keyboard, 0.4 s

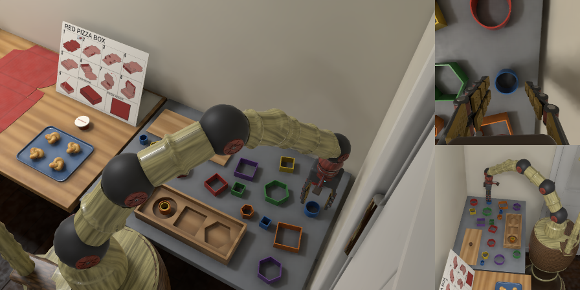R 331 1182 720, -1 100 0, 89 1 -46, 62. Base. Camera 1253, 0 78 63, 100 0 0

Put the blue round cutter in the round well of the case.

> a3 f30 x18
